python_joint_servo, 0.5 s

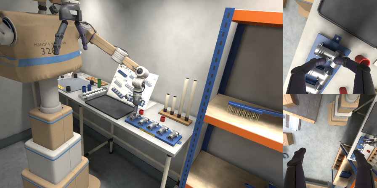R joints 149 12 -121 86 -84 58 61, 364 -188 541, 0 0 -100, 0 100 0, 126, tips 0 -74 146, 0 74 147. L joints 58 20 -67 38 -71 -26 24, 450 297 50, 0 0 -100, -28 96 0, 16, tips 0 17 130, 0 -16 130. Torso joints 697. Base. Camera 846 -717 670, -31 87 -39, 92 38 10
right.servo_j([2.606, 0.205, -2.112, 1.505, -1.460, 1.009, 1.065])
right.gripper.move(0.126)
right.move_thumb(0.000, -0.074, 0.146)
right.move_index(0.000, 0.074, 0.147)
left.servo_j([1.014, 0.348, -1.168, 0.666, -1.245, -0.453, 0.420])
left.gripper.move(0.016)
left.move_thumb(0.000, 0.017, 0.130)
left.move_index(0.000, -0.016, 0.130)
torso.move(0.697)
base.move(0.000, 0.000, 0.000)

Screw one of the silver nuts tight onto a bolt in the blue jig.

left.servo_j([0.923, 0.331, -0.863, 0.646, -1.263, -0.686, 1.377])
left.move_thumb(0.000, 0.017, 0.129)
